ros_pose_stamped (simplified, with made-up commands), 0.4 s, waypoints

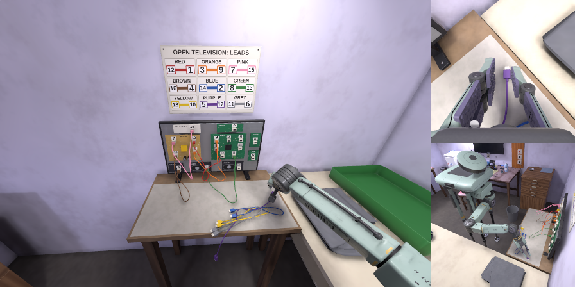R 755 -323 65, 61 -26 -75, -60 -77 -21, 23. Base. Head -3 27. Camera 247 -5 563, 89 -5 -45, -5 -100 0
pose: {position: {x: 0.7552, y: -0.3226, z: 0.0648}, orientation: {x: 0.872, y: -0.335, z: 0.356, w: 0.014}}
gripper: {position: 0.0235}
base: {forward: 0.0000, left: 0.0000, turn_left: 0.000}
head: {pan: -0.054, tilt: 0.470}

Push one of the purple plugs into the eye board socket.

pose: {position: {x: 0.7612, y: -0.3264, z: 0.0245}, orientation: {x: 0.875, y: -0.332, z: 0.352, w: 0.014}}
base: {forward: 0.0001, left: 0.0000, turn_left: 0.000}
